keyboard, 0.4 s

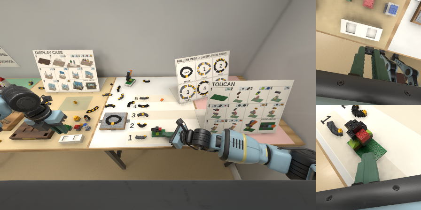R 40 570 293, -69 60 40, 51 1 86, 0. L -443 464 256, -1 100 0, 100 1 9, 14. Base. Head 0 48. Camera 589, 0 74 67, 100 0 0

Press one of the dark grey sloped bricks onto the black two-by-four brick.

L> d96 f1 w8 e1 x14
